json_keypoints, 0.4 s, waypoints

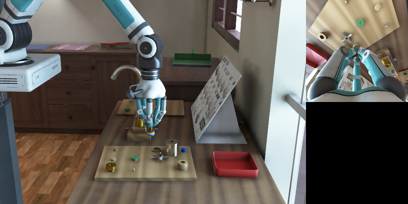R 575 -129 934, 0 1 -100, -3 100 1, 3, tips 0 -10 147, 8 -3 149, 4 7 148, -6 8 148, -11 -4 147. Base. Camera 678 -1242 1352, -8 95 -30, 100 8 0
{"arm": {"points": [575.4, -130.0, 1054.4, 575.6, -140.4, 934.3, 575.0, -117.1, 934.6], "thumb": [0.0, -10.5, 146.7], "index": [8.0, -2.7, 149.4], "middle": [4.4, 7.3, 148.2], "ring": [-6.2, 7.9, 147.9], "little": [-10.6, -3.6, 146.9]}, "base": [0.0, 0.0, 0.000]}

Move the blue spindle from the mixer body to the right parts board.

{"arm": {"points": [605.0, -222.1, 1019.0, 605.7, -231.5, 899.0, 605.1, -211.5, 899.0], "thumb": [0.0, -4.5, 143.4], "index": [-2.7, 1.4, 143.4], "middle": [-2.0, -3.2, 141.1], "ring": [0.9, -1.5, 141.6], "little": [-2.2, -0.5, 142.4]}, "base": [-0.1, 0.1, 0.000]}
